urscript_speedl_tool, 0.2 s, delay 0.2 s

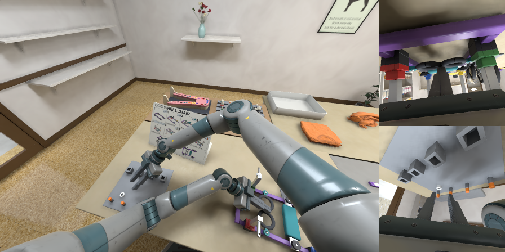R -272 634 263, -66 64 -39, 51 -1 -86, 35. L 352 666 162, 81 48 -33, 38 0 93, 0. Base. Head 0 43. Camera 710, 0 68 73, 100 0 0

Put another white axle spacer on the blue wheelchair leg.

speedl(in_tool([-0.001, -0.003, 0.031, 0.00, 0.00, 0.00]), a=5) # right
rq_move(184) # right
speedl(in_tool([0.000, -0.001, -0.002, 0.00, 0.00, 0.00]), a=5) # left
rq_move(245) # left
set_base([0.000, 0.000, 0.00])
set_head([0.00, 0.00])
